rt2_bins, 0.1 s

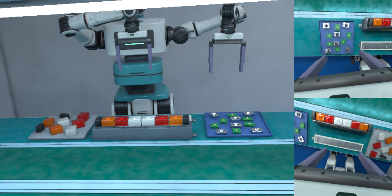R 372 18 285, 0 0 -100, 0 -100 0, 128. L 367 434 248, 8 -5 -100, 9 -99 6, 128. Base. Camera 1877 176 659, -94 -7 -33, -5 100 -7

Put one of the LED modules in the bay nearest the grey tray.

0 128 128 128 128 128 128 0 129 134 126 125 127 131 0 128 128 128
